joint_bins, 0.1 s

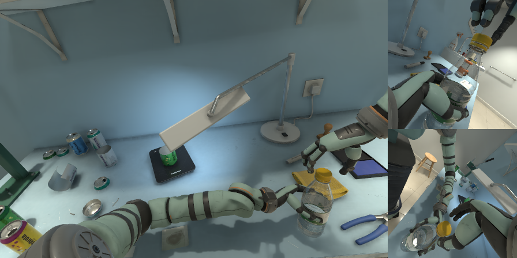R joints 97 17 -48 51 139 -110 -28, 539 78 231, -1 0 -100, -47 88 0, 49, tips 12 8 104, 18 70 106, 3 70 105. L joints 30 41 -34 106 44 -20 92, 539 63 94, 14 -96 -25, -99 -14 0, 51, tips 14 -7 105, 18 -72 107, 4 -69 105. Torso joints 189. Camera 163 66 566, 54 63 -56, 69 -71 -14

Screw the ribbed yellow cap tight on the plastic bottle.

127 128 128 128 127 129 127 155 128 128 128 128 128 128 128 128 128 128 128 128 128 128 128 128 113 128 128 128 127 128 128 128 128 128 128
